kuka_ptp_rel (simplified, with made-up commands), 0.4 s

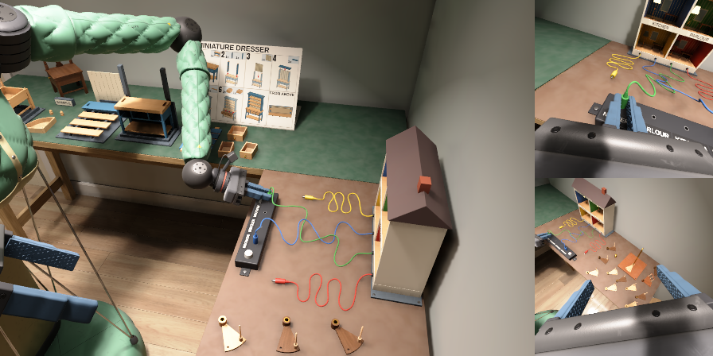R joints 37 74 -15 138 -104 71 1, 619 -331 1249, 67 35 -65, 68 -65 34, 110. L joints 66 60 -111 122 -21 -74 -67, 695 314 823, 93 14 -35, 15 -99 0, 11. Torso joints 726. Base. Camera 873 -541 1595, -16 76 -63, 98 19 -1

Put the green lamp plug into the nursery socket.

R: PTP_REL {A1 0.05, A2 -0.06, A3 -0.05, A4 -0.04, A5 -0.02, A6 0.04, A7 -0.02}
L: PTP_REL {A1 0.08, A2 0.00, A3 0.02, A4 0.00, A5 0.30, A6 0.12, A7 -0.14}
L: GRIP(30.4)
